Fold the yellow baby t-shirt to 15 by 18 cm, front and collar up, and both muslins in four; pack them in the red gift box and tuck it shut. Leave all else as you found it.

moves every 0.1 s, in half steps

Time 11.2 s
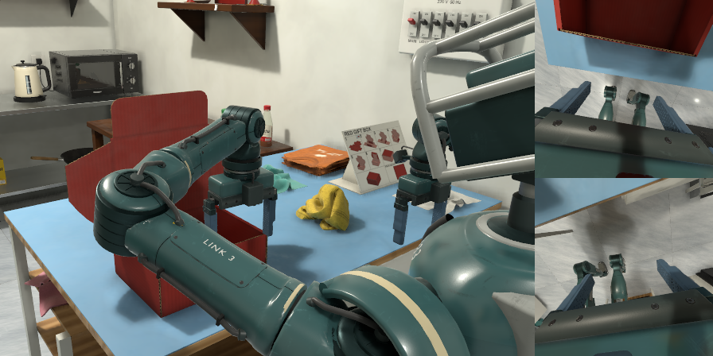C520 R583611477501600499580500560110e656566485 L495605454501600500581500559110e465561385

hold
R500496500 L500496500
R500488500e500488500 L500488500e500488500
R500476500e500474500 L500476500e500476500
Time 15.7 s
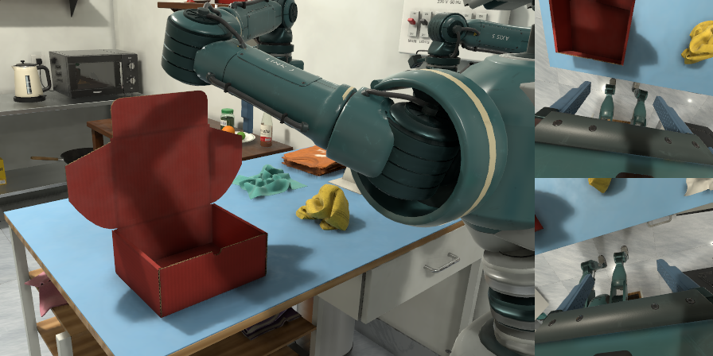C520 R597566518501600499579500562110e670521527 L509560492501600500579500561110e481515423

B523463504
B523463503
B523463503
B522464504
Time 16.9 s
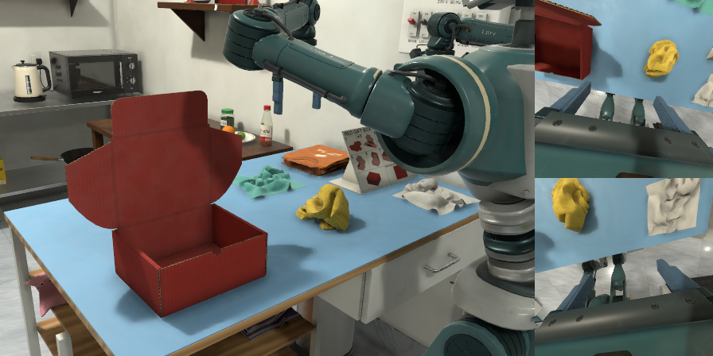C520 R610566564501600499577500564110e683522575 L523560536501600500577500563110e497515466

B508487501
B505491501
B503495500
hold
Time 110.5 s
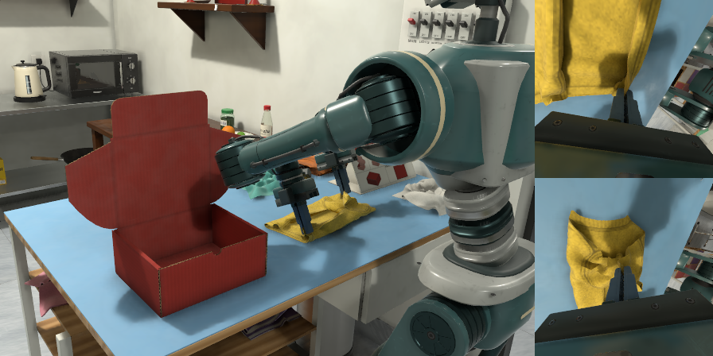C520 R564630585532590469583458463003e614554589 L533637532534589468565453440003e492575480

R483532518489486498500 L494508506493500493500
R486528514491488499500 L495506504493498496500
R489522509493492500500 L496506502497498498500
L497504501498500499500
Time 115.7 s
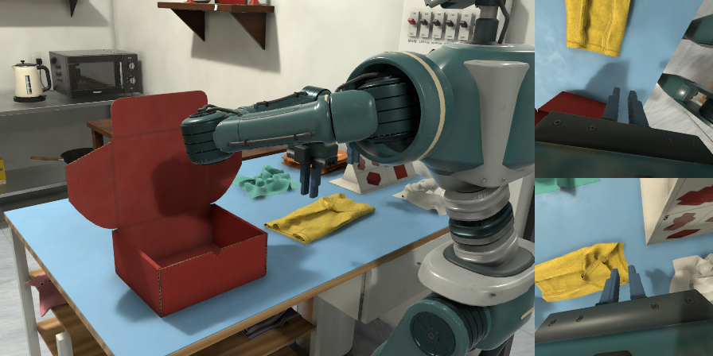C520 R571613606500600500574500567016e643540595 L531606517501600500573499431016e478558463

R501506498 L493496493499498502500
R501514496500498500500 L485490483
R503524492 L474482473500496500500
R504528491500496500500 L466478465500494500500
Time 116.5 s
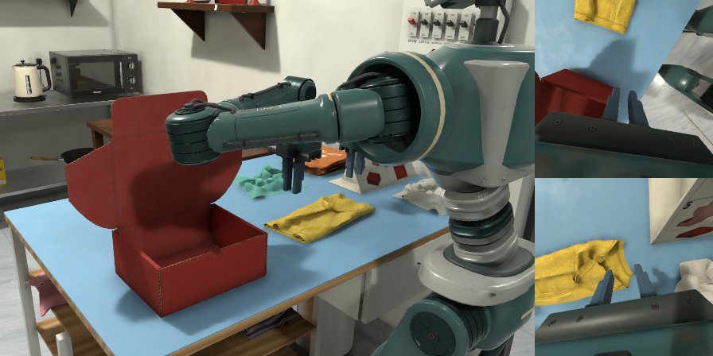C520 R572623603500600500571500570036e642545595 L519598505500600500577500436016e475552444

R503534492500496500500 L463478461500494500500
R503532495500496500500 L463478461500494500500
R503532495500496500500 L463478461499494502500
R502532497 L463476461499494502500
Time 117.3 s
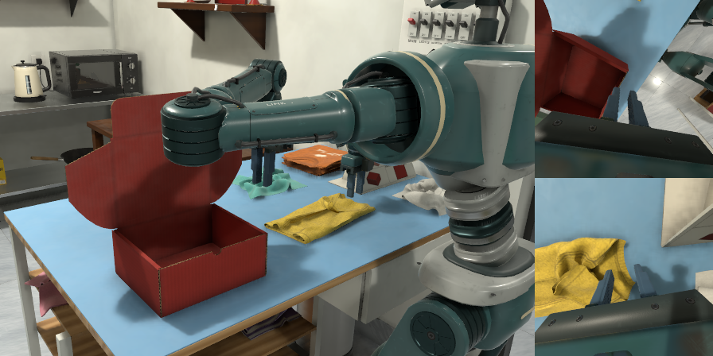C520 R573638601500600500568500573036e640551595 L502588487500600500582500443016e479543416

R502526497500498500500 L472482470500494500500
R500518500 L479488477
R500510500 L488494489
L497498498
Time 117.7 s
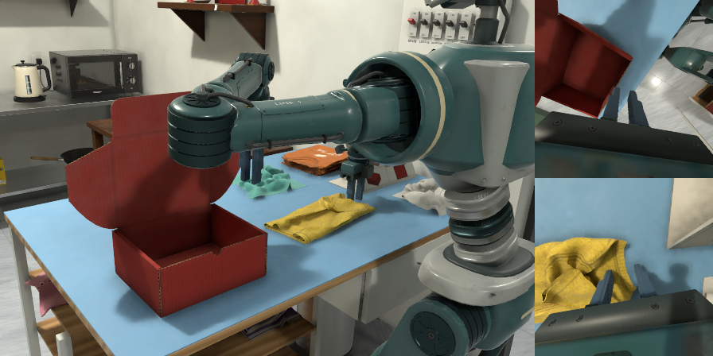C520 R574642600501600500568500574036e639553594 L497585482500600500584500445016e483541409

R500500500
hold
R500500500
R500504500
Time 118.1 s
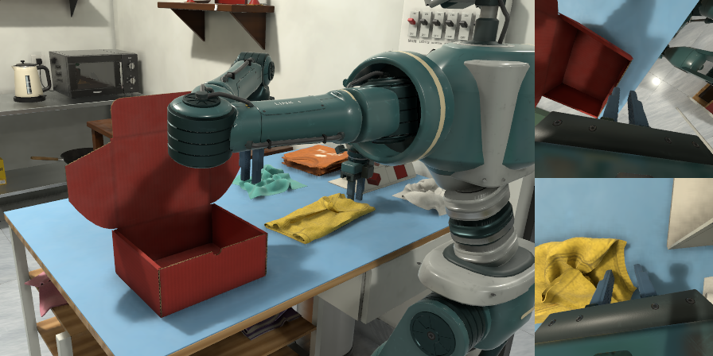C520 R574642600500600500568500574036e639553594 L497585482500600500584500445016e482541409

R500508500
R500506500
R500504500
R500506500
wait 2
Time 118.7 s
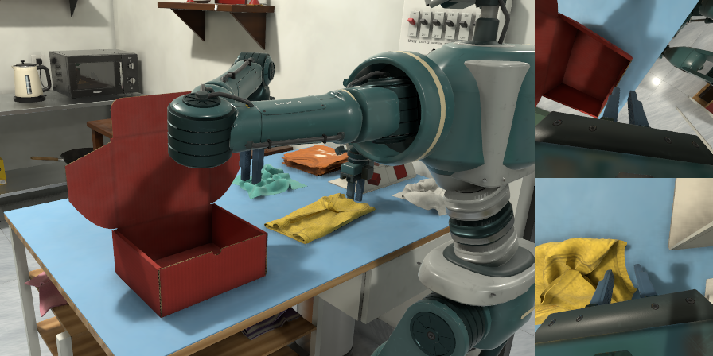C520 R574643600500600500568500574036e639553594 L498585482500600500584500445016e482541409

R498504499500500500464
R494504494
R492504490
R492504490
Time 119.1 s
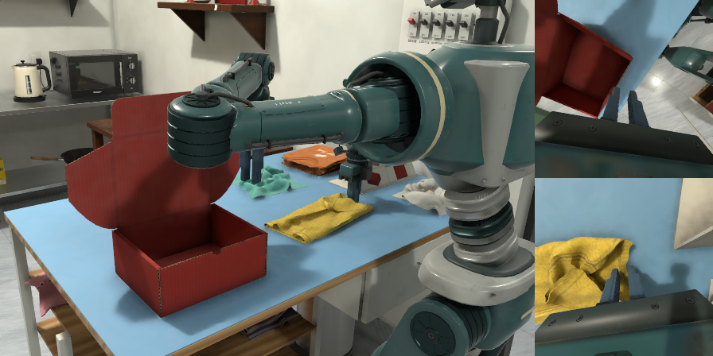C520 R572643599500600500568500574010e638553594 L497585482500600500584500445016e482541409

R496504492
hold
R501506498
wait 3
R501504498
hold
hold
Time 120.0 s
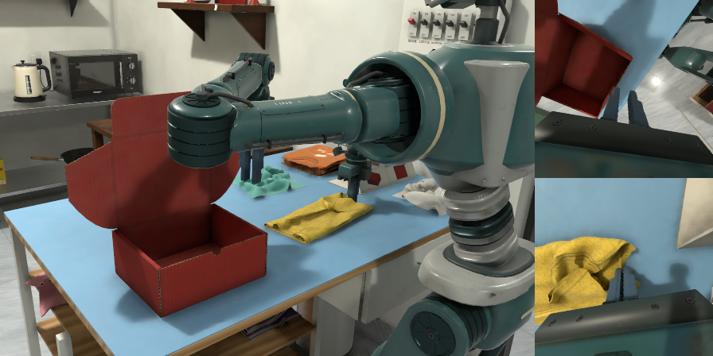C520 R571643598500600500568500574003e638554594 L497585482500600500584500445016e482541409

R499490497
R499478494
R494464491
R491454489
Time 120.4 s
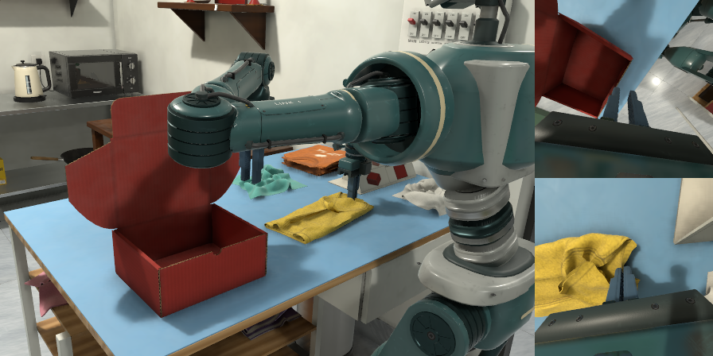C520 R571637597500600500568500574003e638551594 L497585482500600500584500445016e482541409

R487450487
R487452484
R483454482502500497500
R482456481503500495500
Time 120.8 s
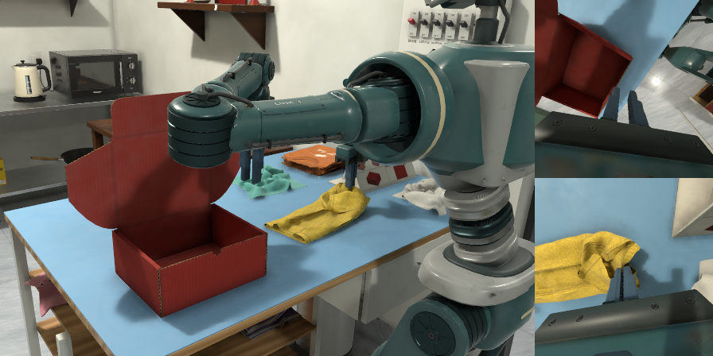C520 R568628594501600501568499574003e637547595 L498585483500600500584500445016e482541409

R479456477503500495500
R479456474505500496500
R476458475505500496500
R474462473506500494500
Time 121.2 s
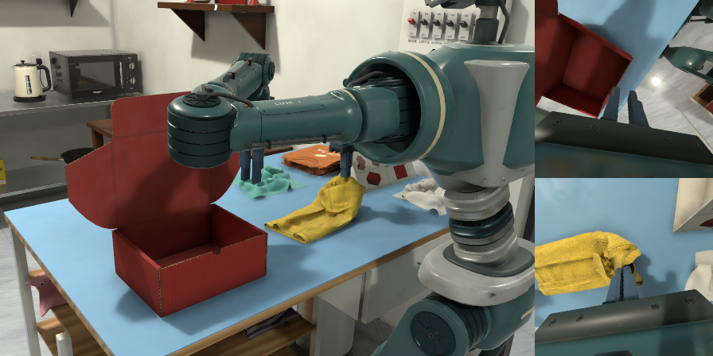C520 R562617588505600505568493573003e632542595 L498585482500600500584500445016e482541409

R472468470506500494500
R471474468503500495500
R469478467503500495500
R470482466506500494500
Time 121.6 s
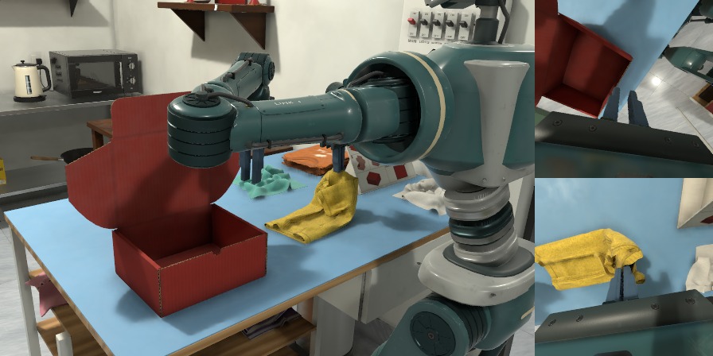C520 R556611581509599509567488573003e622540593 L497585483500600500584500445016e482541409

R467484463506500494500
R465484462505500496500
R466486461505500496500e446488481
R466490461506500494500e443490477
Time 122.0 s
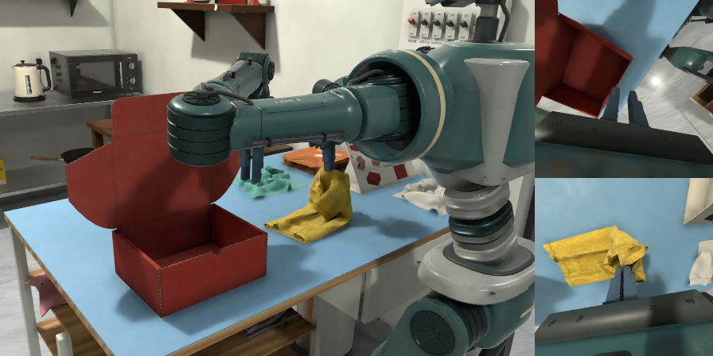C520 R549608573512598513567483572003e611537590 L497585483500600500584500445016e482540409

R468496462506500494500e444496475
R467500463505500496500e452498475
R467504466505500496500
R470510466505500496500
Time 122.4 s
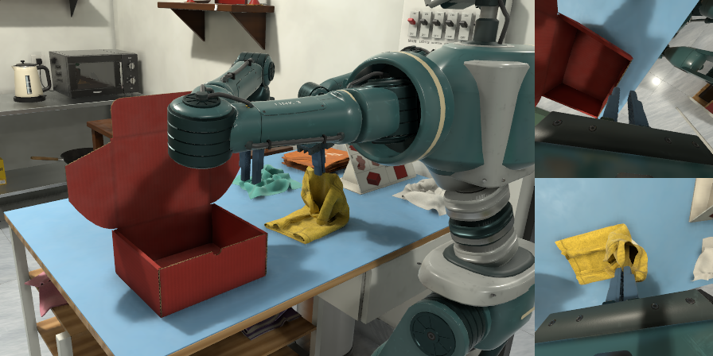C520 R541608565516597518566476571003e600537584 L497585482500600500584500445016e482541409

R470516466505500496500
R470522466506500494500
R472528467506500494500
R473532468505498496500
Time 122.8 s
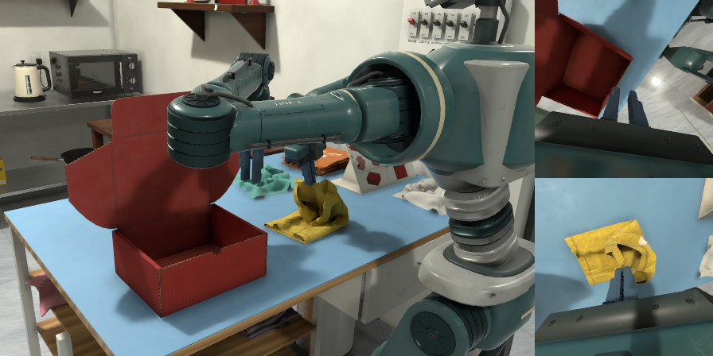C520 R534614557520595522565470570003e589540577 L497585482500600500584500445016e482541409

R473538468505498496500
R472540470505500496500
R478534476502500497500
R485526483502500497500
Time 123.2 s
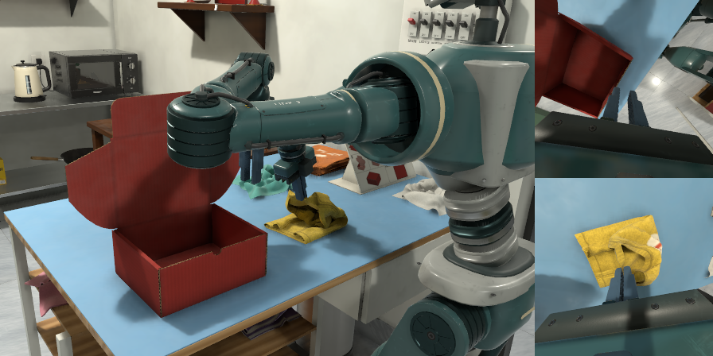C520 R529621551523594525564466569003e581546568 L497585482500600500584500445016e482541409

R494514491 L500500500
hold
R499500502
R499500502
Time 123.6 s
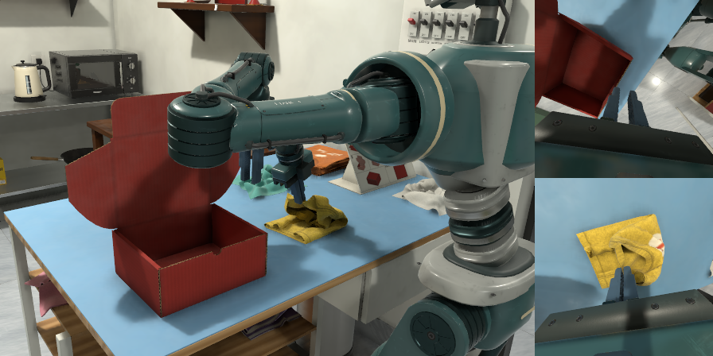C520 R528623551524594525563465569003e579547566 L497585482500600500584500445016e483541409

hold
hold
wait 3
R494500494
R487500487503500499500
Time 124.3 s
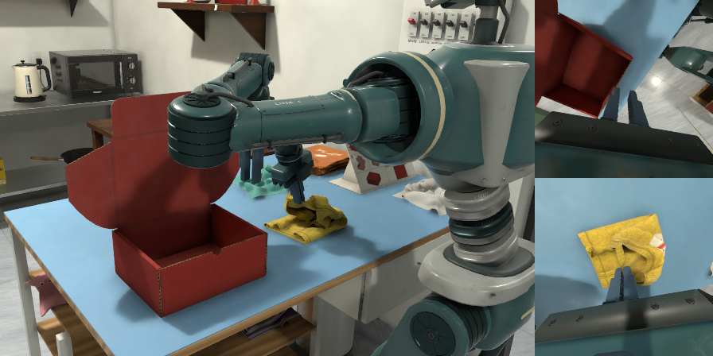C520 R527623550524594525563465569003e579547566 L497585482500600500584500445016e483541409

R481502478504500498500
R478504476505500496500
R479506477
R481508478504500498500
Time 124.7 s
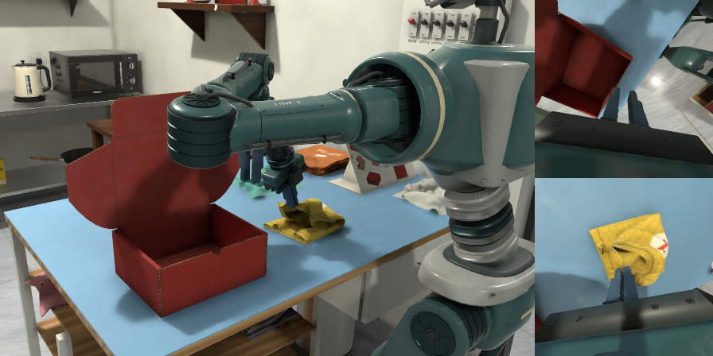C520 R523624545526592528563462568003e574549558 L497585482500600500584500445016e483541409

R483510482504500498500
R487512484504500498500
R489518488505500496500
R491524492505500496500
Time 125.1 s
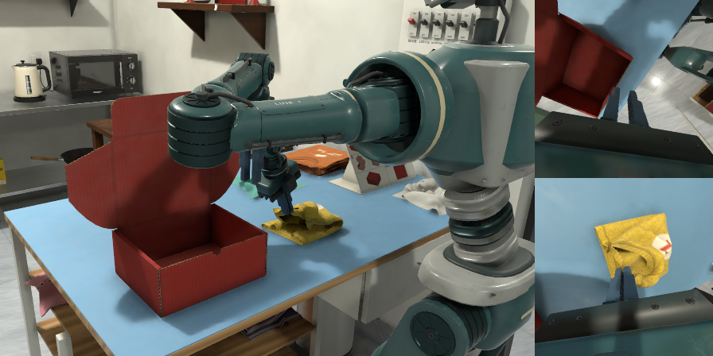C520 R520626542528591531562458567003e570552550 L497585482500600500584500445016e483541409

R494530494504500498500e493530474
R498532496502500497500e503552478
R502532501502500497500e509568479
R504528505504500498500e512562482
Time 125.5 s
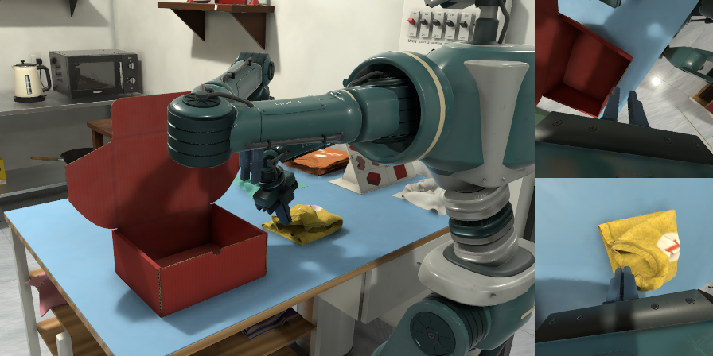C520 R519633541530590533561456566003e571562545 L497585482500600500584500445016e483541409

R504516505504500498500e509540487
hold
R500500500
hold
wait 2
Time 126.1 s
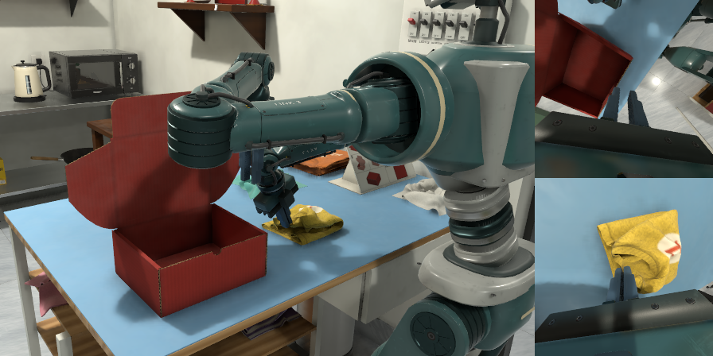C520 R519635542531589534560454565003e572567543 L497585482500600500584500445016e483541409

hold
R500500500500500500517
R500498500
hold
hold
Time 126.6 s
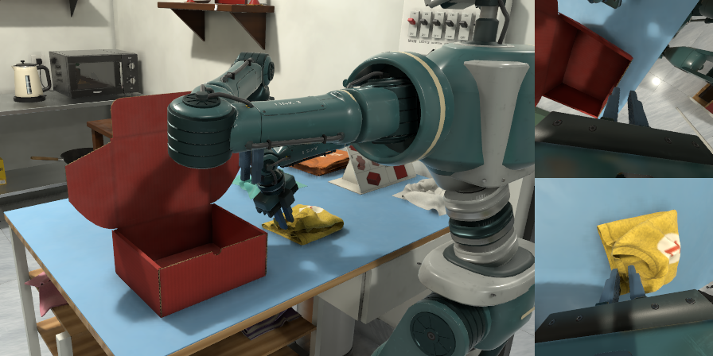C520 R519635542531589534560454565019e572567543 L497585482500600500584500445016e483541409

hold
hold
hold
hold
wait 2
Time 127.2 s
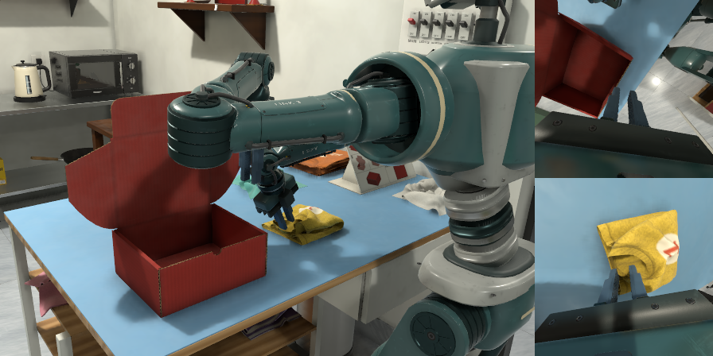C520 R519635542531589534560454565020e572567543 L497585482500600500584500445016e483541409

R496486495495500504500
R492470490492502509500
R491456492487504513500
R493446496485504516500
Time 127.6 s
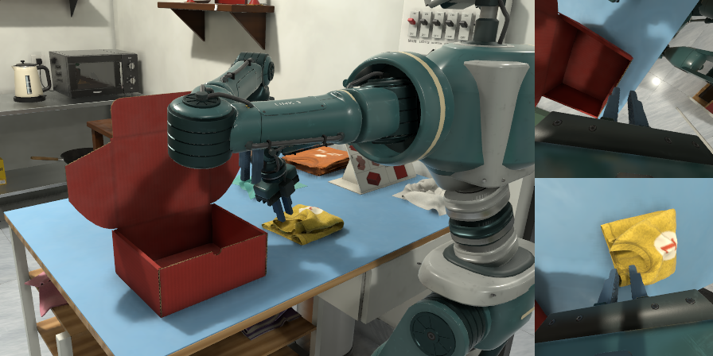C520 R518627540524593527564464567020e573565549 L497585482500600500584500445016e483541409

R503440507486506514500
R515440517488508514500
R526444527489508512500e540474570
R531450533489508512500e547474570
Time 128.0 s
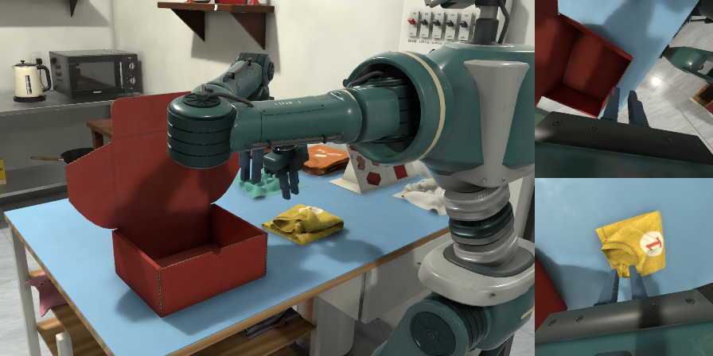C520 R522614544515597517571477566020e581560564 L497585482500600500584500445016e483541409

R533460534491506511500
R533470534491506506500
R532478535494504506500
R535480538495504504500e545476544
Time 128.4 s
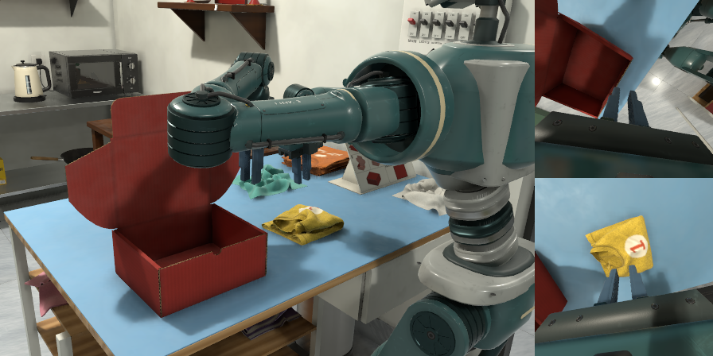C520 R530608551509599511575486565020e591557575 L497585482500600500584500445016e483541409

R537482539495504504500e548472544
R538482540495502504500
R540484541496502502500
R541484544496504502500
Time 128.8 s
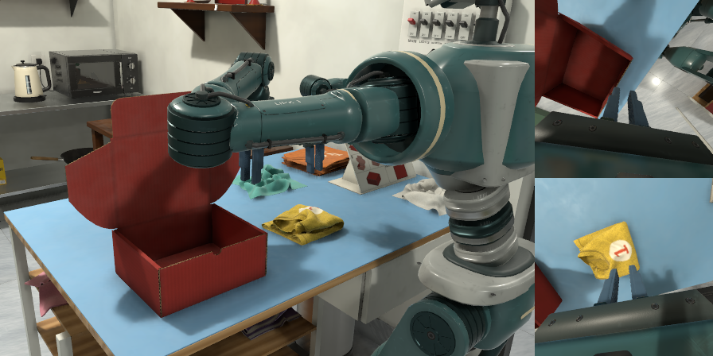C520 R537605559507599508577490564020e602553584 L497585482500600500584500445016e483541409

R545486544495504504500
R546488547497504505500
R547490548497502505500
R548492551495502504500
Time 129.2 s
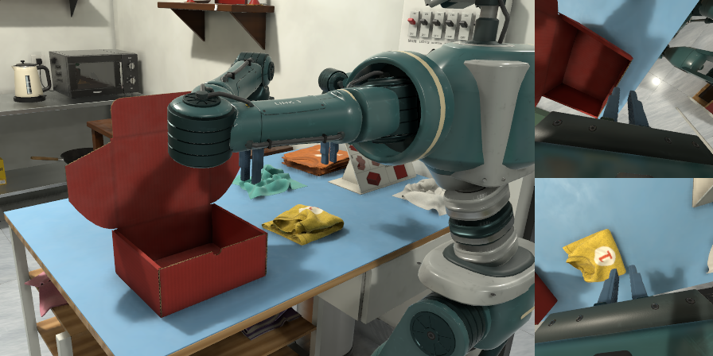C520 R547602569503600504578495562020e616552591 L497585482500600500584500445016e483541409

R551494553495504504500
R549496552496504502500
R542496542496502502500
R531498530
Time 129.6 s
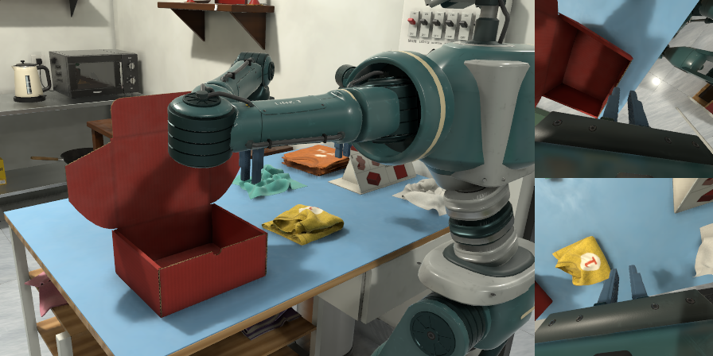C520 R558601580500600500580499560020e631552594 L497585482500600500584500445016e483541409

R517500518500502500500
hold
R500500500500500500500
hold
L501500503500500500519
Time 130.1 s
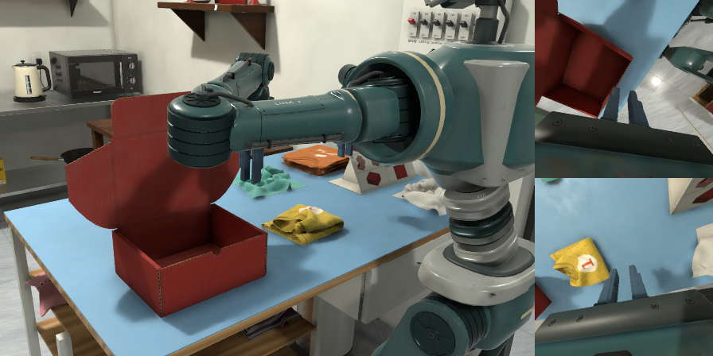C520 R560600582500600500580500560020e633552594 L497585482500600500584500445016e483541409

L507506512
L514512526501502498500
L521520540505506496500
L526526551506506494500
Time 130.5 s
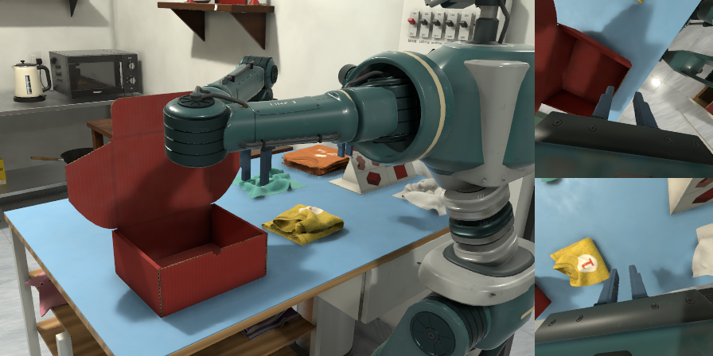C520 R560600582500600500580500560020e633552594 L500588488501600502582500443035e480543415

L528530555506506494500
L527532557508506496500
L526534555508506496500
L525534553507506493500
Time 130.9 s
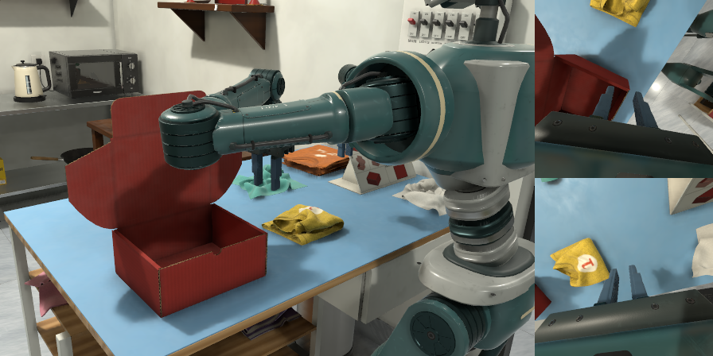C520 R560600582500600500580500560020e633552594 L507595500506600506580499440035e477548427

L523534552507506493500
L522536550508506496500
L521538552508506496500
L520540549508504496500
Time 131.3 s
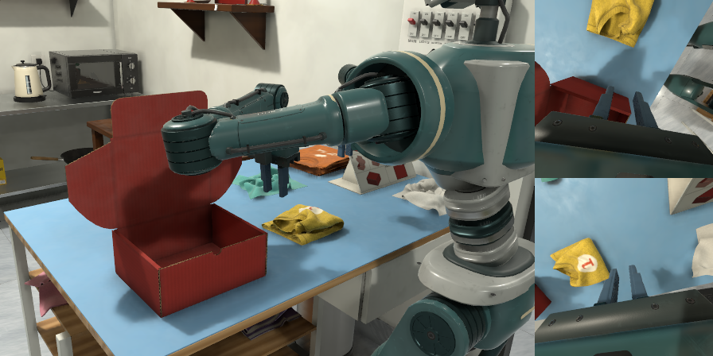C520 R560600582500600500580500560020e633552594 L512603512511599511577499436035e476554437

L520542549508504496500
L518544548508504496500e503522535
L517546547508504496500
L516544544508502496500
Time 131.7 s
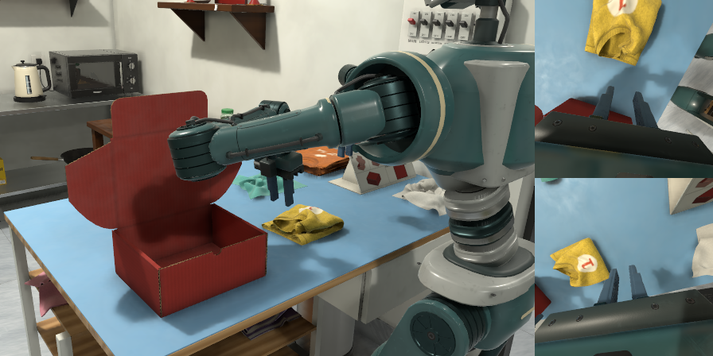C520 R560601582500600500580500560020e633552594 L515612521514598515575499434035e477559445

L513536535505502496500
L508526524504502498500
L504514515
hold
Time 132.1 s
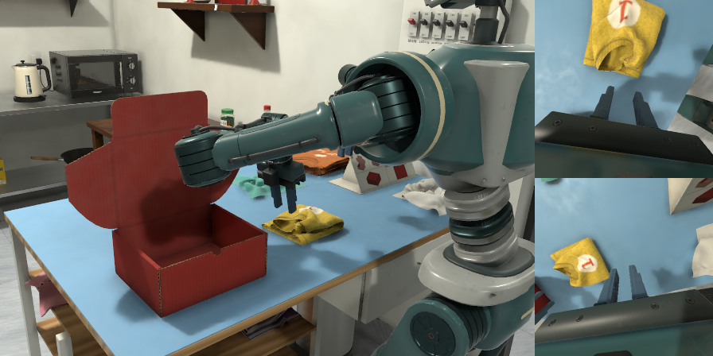C520 R560600582500600500580500560020e633552594 L518619528517597518574500433035e478563449

hold
hold
R496502495497506501540
R491502492493514500540
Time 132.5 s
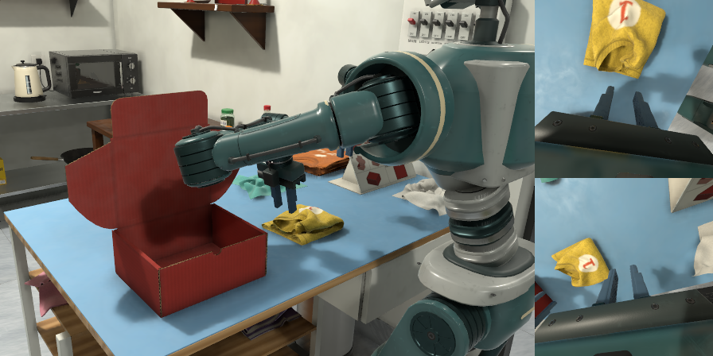C520 R560601582500600499581500558023e633552594 L518619528517597519574500433035e478563449

R487502487489522502540
R485502483486528503540
R485506483486530503534
R483506482486530503500
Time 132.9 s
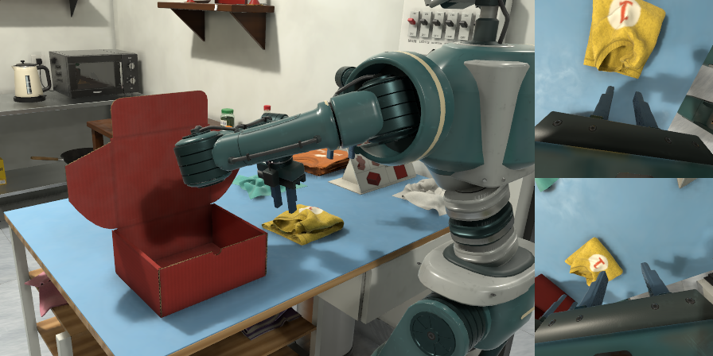C520 R556602578497599489592507538063e632554594 L518619528517597519574500433035e478563449

R483508482484530502500
R483510482486530500500
R483512482486530500500
R482514483486532503500
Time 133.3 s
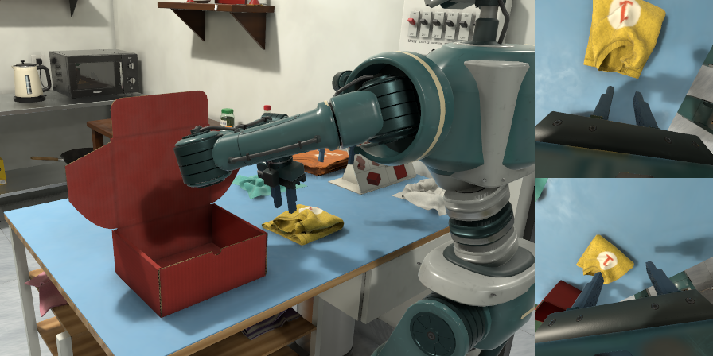C520 R552604574493598479598511514075e630557593 L518619528517597519574500433035e478563449

R484514485486532503500
R485516483484530502500
R484518485484530502500
R484518485486530503500
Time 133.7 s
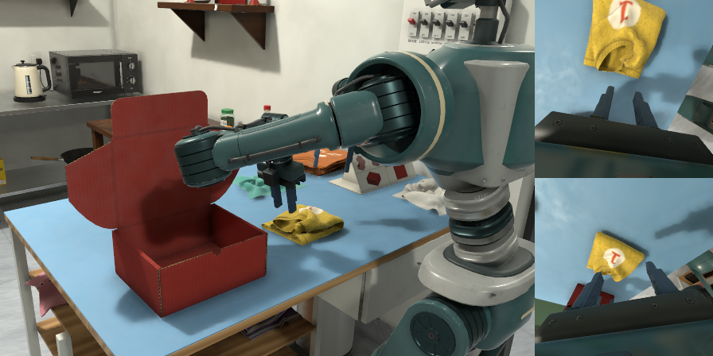C520 R549608570485595471599512489075e631561592 L518619528517597519574500433035e478563449

R484518485486530503500
R484522485486530503500
R484524487486530503500
R484524487486530503500
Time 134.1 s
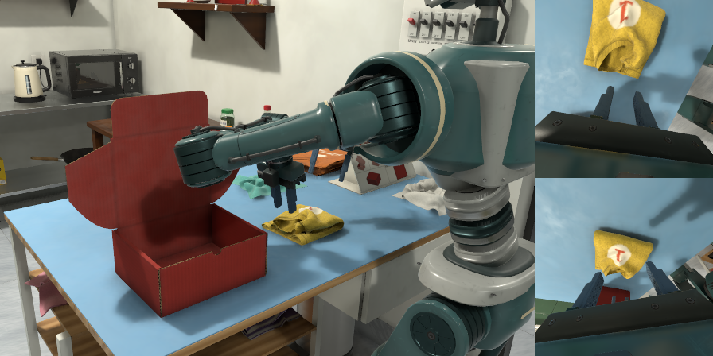C520 R545612567476591466593512465075e633566590 L518619528517597519574500433035e478563449

R486524486484530502500
R484526485486530500500
R484530487487528501500
R486536486486524503500
